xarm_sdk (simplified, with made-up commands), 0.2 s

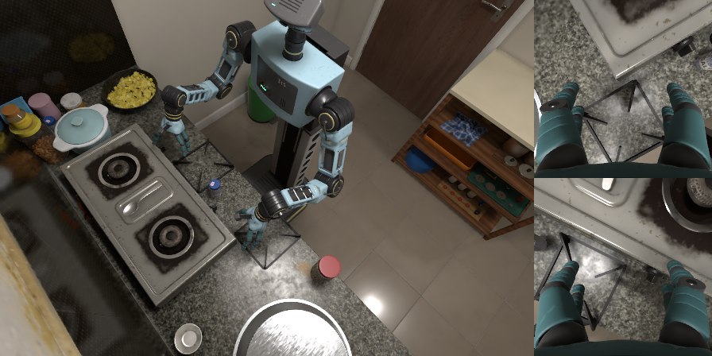R 477 -198 982, 37 14 -92, 45 -89 5, 112, tips 19 -66 131, 19 66 131, -19 66 131, -19 -66 131. L 481 267 981, 37 -18 -91, -52 -86 -4, 112, tips 19 66 131, 19 -66 131, -19 -66 131, -19 66 131. Base. Camera 699 511 2038, -35 -29 -89, -74 67 7
right.set_servo_cartesian([477.2, -197.9, 981.7, 177.0, -23.0, 28.1])
right.set_gripper_position(850)
right.move_thumb(19.0, -65.6, 130.7)
right.move_index(18.6, 66.2, 131.0)
right.move_middle(-18.6, 65.8, 131.1)
right.move_ring(-18.6, -65.8, 131.4)
left.set_servo_cartesian([481.3, 267.5, 981.4, -177.7, -24.1, -32.0])
left.set_gripper_position(850)
left.move_thumb(18.9, 65.7, 131.5)
left.move_index(18.6, -66.0, 131.0)
left.move_middle(-18.6, -66.0, 131.3)
left.move_ring(-18.6, 66.1, 131.2)
base.move(0.0, 0.0, 0.0)

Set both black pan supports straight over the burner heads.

right.set_servo_cartesian([423.9, -183.2, 966.0, 178.2, -18.0, 34.2])
right.move_index(18.6, 66.2, 131.1)
right.move_middle(-18.6, 65.9, 131.0)
right.move_ring(-18.6, -65.4, 131.4)
left.set_servo_cartesian([429.9, 307.4, 966.6, -178.3, -19.4, -36.3])
left.move_index(18.6, -65.9, 131.0)
left.move_middle(-18.6, -66.1, 131.2)
left.move_ring(-18.6, 66.2, 131.2)
